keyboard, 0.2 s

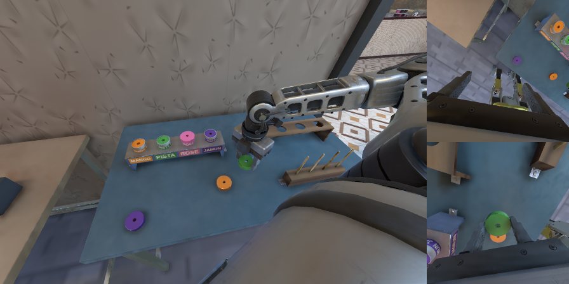R 110 409 310, 0 100 0, 66 0 -75, 52. L -336 142 71, 0 100 0, 82 0 58, 110. Base. Head -35 46. Camera 494, 0 72 70, 100 0 0

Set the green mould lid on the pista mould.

R> a35 r23 w10 x10
